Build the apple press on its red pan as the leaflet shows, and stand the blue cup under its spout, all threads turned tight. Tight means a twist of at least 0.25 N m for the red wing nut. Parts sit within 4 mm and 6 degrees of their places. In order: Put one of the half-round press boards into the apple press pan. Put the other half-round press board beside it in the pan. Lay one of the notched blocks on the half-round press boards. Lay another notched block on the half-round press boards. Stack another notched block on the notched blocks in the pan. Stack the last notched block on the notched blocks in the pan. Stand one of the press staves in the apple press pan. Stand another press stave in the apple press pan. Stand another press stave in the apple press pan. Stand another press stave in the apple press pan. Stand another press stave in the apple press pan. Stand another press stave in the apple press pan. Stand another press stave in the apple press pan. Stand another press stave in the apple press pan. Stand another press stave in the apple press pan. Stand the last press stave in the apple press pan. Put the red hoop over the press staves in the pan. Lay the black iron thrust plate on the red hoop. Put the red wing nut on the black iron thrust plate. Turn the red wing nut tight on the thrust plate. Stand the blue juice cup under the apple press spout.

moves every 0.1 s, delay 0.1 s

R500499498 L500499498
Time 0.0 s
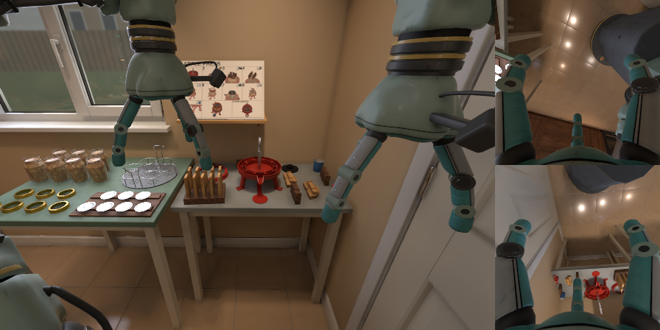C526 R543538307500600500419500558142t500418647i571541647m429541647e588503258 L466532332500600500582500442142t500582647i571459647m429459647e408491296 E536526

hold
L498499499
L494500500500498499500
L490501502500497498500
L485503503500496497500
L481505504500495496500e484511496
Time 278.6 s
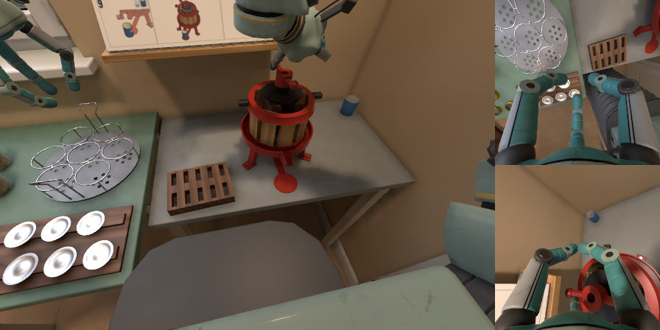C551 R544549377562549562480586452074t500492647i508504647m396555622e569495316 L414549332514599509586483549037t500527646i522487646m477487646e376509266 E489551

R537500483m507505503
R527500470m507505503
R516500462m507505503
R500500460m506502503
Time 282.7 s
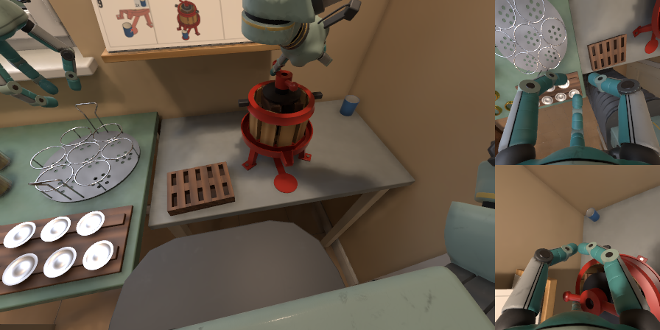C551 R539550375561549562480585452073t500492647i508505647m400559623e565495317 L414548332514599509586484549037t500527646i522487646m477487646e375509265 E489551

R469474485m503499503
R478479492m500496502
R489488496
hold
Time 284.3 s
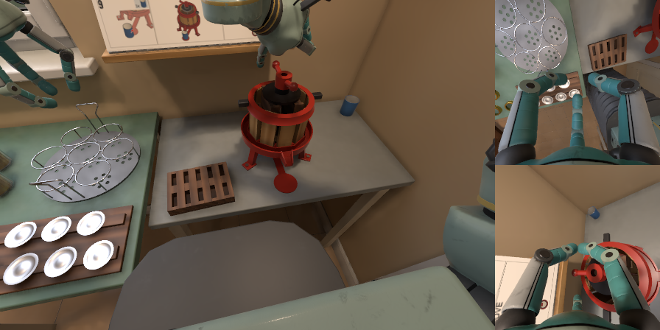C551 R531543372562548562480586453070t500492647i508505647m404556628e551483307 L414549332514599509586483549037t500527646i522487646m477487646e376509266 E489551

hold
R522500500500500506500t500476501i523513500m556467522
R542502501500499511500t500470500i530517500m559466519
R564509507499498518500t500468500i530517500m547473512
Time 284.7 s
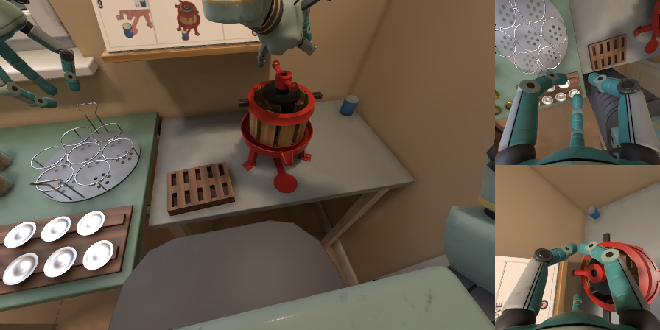C551 R533543372561550562478585453066t500480648i516510647m428542644e558483307 L414549332514599509586483549037t500527646i522487646m477487646e376509266 E489551

R574517514498497521500t500479499m517490499
R572527526498498519500i509505499e593543505
R565536536498499514500e574552511
R556542544498501508500
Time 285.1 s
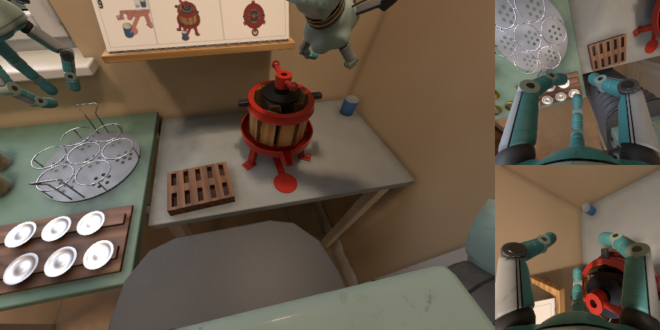C551 R555550378547563562461577450078t500453647i540523647m459524647e588494308 L414548332514599509586484549037t500527646i522487646m477487646e375509266 E489551

R550544549499502503500
R547545552500504500500
R545545553501505498500
R545546554502507496500
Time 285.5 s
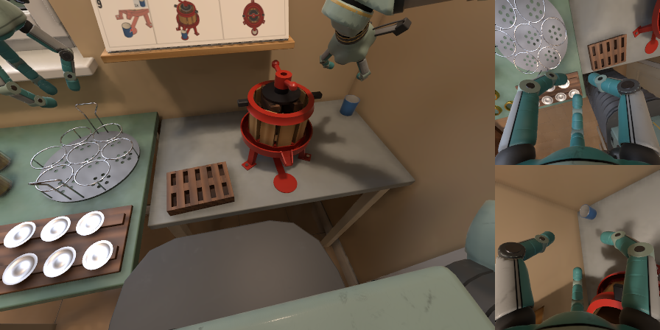C551 R574567397546566559456575450079t500453647i541524647m459524647e596509314 L414548332514599509586484549037t500527646i522487646m477487646e376509266 E489551

R544546554502507495500
R544547553503507494500
R543548551503507494500
R544551548504507495500
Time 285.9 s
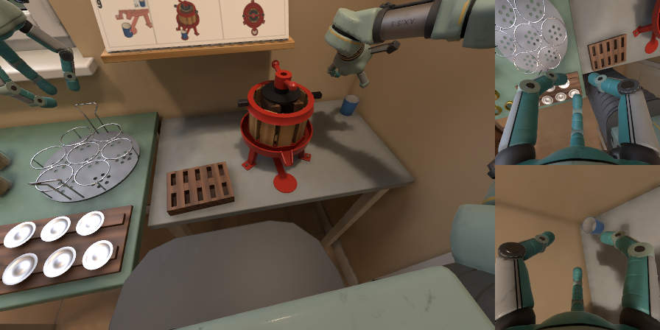C551 R589583415555562556456578456079t500453647i541524647m459524647e592524324 L414548332514599509586484549037t500527646i522487646m477487646e376509265 E489551

R543552543504507496500
R538551533504505497500
R531545523503503498500
R519530512
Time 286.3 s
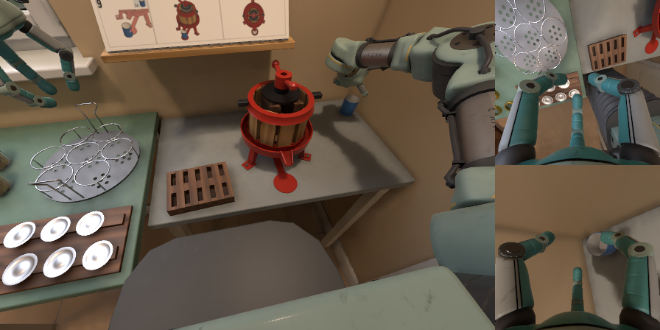C551 R603600427561558553456581461079t500453647i541524647m459524647e586542331 L414548332514599509586484549037t500527646i522487646m477487646e375509265 E489551

R508514505
R500502501501500500500
hold
hold
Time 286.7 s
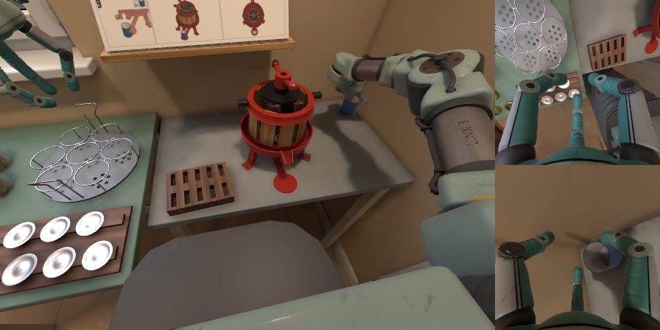C551 R606604429561558554457582462079t500453647i541524647m459524647e584546332 L414548332514599509586484549037t500527646i522487646m477487646e375509265 E489551

R499499498
R499504498
R498512498
R498520498
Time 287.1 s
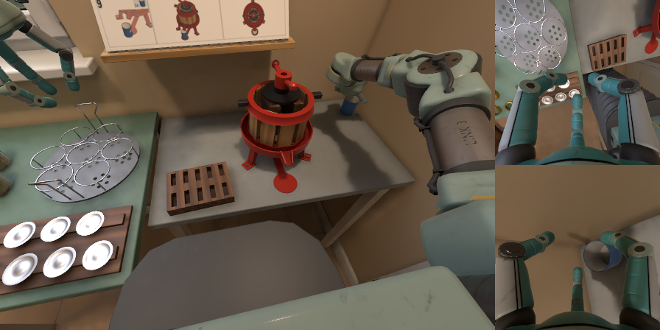C551 R606605429562558554456582462079t500453647i541524646m459524647e584547332 L414548332514599509586484549037t500527646i522487646m477487646e376509265 E489551

R498522498
R499518498
R500510498
hold
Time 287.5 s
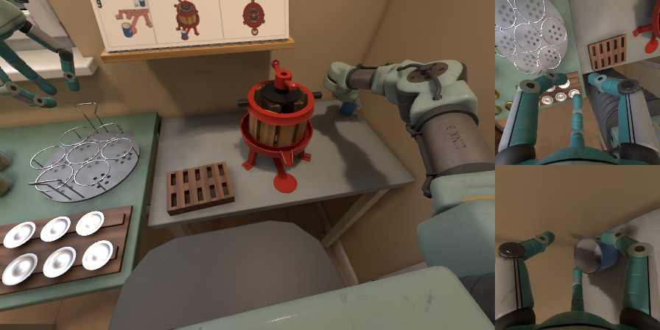C551 R605613429562558554456582462079t500453647i541524646m459524647e582552333 L414548332514599509586484549037t500527646i522487646m477487646e375509265 E489551

hold
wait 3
R499497498
hold
hold
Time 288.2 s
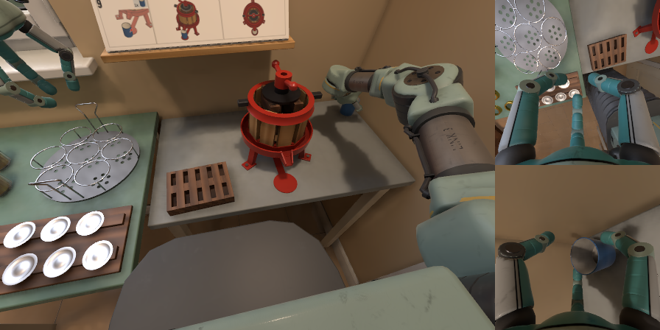C551 R605613429561558554456582462079t500453647i541524646m459524647e582552333 L414548332514599509586484549037t500527646i522487646m477487646e375509265 E489551

hold
hold
Ri493496500m508496500
hold
Ri493496500m507496500
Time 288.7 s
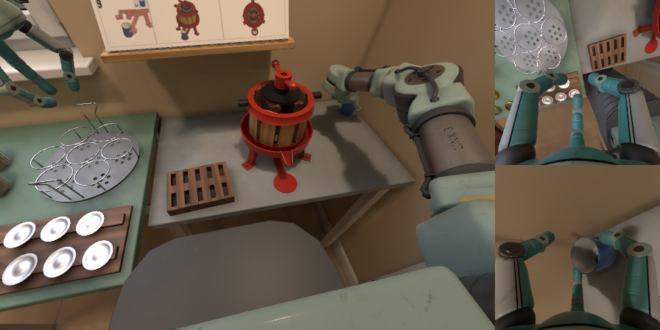C551 R605613429561558554456582462072t500453647i537521647m464521647e582552333 L414548332514599509586484549037t500527646i522487646m477487646e375509265 E489551

Ri493496500m507496500
Rm507495500
Ri493497501
Ri492497500m507496499
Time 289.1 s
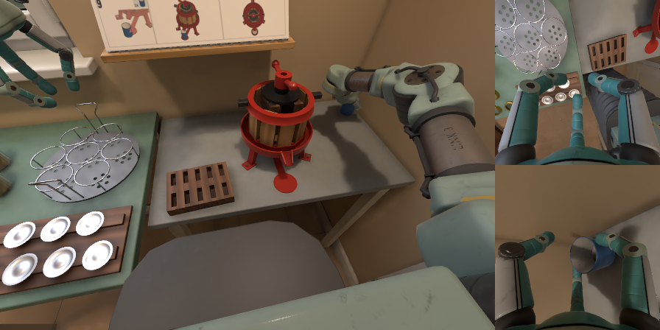C551 R605613429561558554456582462068t500453647i535519648m466518648e582552333 L414548332514599509586484549037t500527646i522487646m477487646e375509265 E489551

Rm506498499
hold
Rm507500499
hold
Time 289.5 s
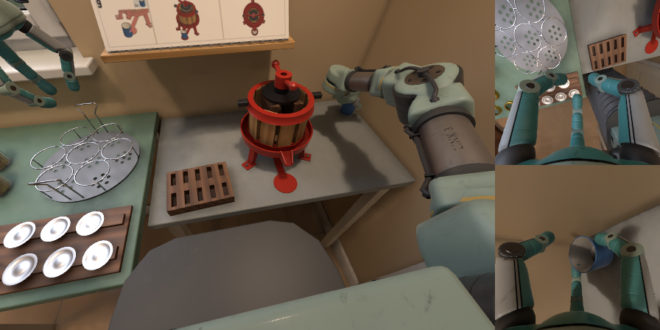C551 R605613429561558554456582462067t500453647i534518648m466517648e582552333 L414548332514599509586484549037t500527646i522487646m477487646e375509265 E489551

hold
R497487489500499499500e506485498 Le501501503
R494476478
R488463462
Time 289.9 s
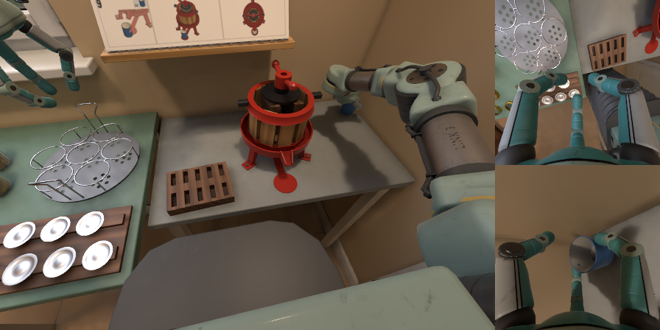C551 R604609425561557554458582462067t500453647i535518648m466518648e585547331 L414549332514599509586484549037t500527646i522487646m477487646e375509265 E489551

R483458450500501500500
R476456440
R471458435500502500500
R466465430500503500500
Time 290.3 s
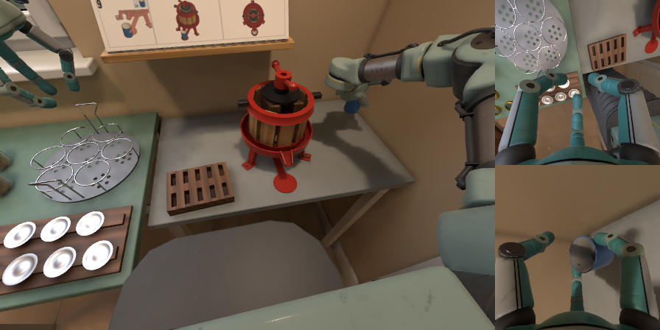C551 R595595406562557554457582463067t500453647i535518648m466518648e595530324 L414548332514599509586484549037t500527646i522487646m477487646e375509265 E489551

R463473428499504500500e499458486
R460484426499505500500
R458493426499505500500
R458503425499505500500
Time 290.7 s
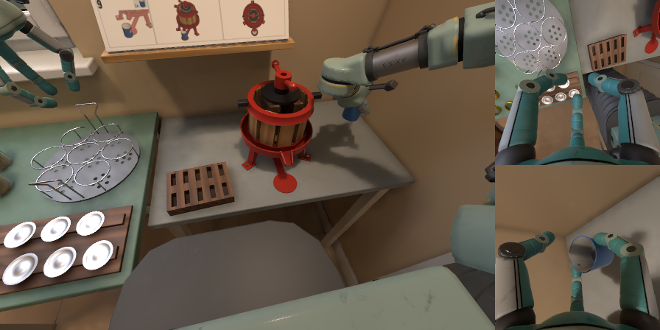C551 R584590385564557552456582464067t500453647i535518648m466518648e595517320 L414549332514599509586484549037t500527646i522487646m477487646e375509266 E489551

R458510426
R458514426499503499500
R457516427
R456515427
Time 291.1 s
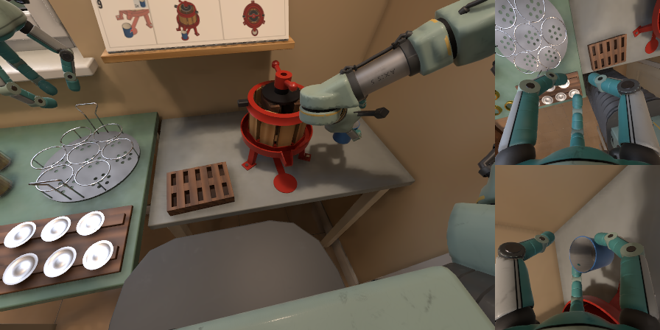C551 R570594361565557550455582465067t500453647i535518648m466518648e584514324 L414549332514599509586484549037t500527646i522487646m477487646e375509266 E489551

R454514428500500500500
R451511429500499500500
R447510432500497500500
R441512441499496500500e411524516
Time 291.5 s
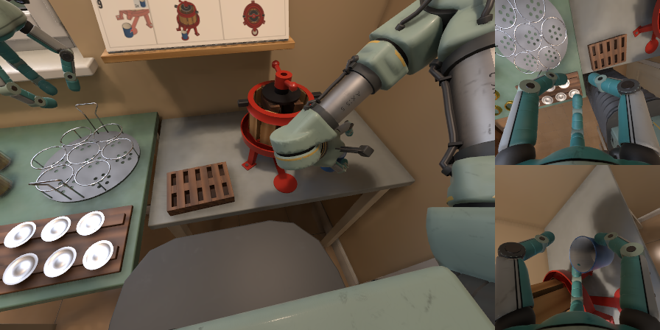C551 R552599336564556552456583465067t500453647i535518648m466518648e563519331 L414549332514599509586484549037t500527646i522487646m477487646e376509266 E489551

R436517453499495500500e408526510
R441525474499496501500e423528504
R452531493499497501500
R471526505
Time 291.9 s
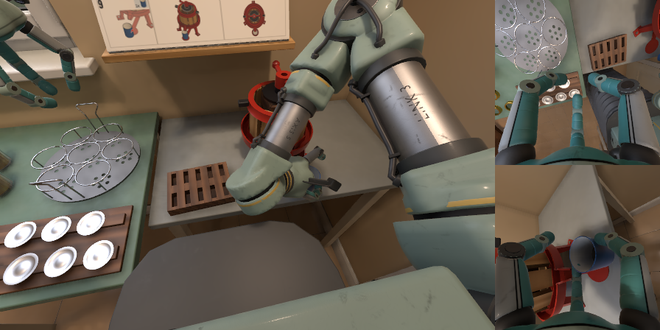C551 R534607328562557554458583463067t500453647i535518648m466518648e537527334 L414549332514599509586483549037t500527646i522487646m477487646e376509266 E489551

R487515506
R496505502
hold
hold
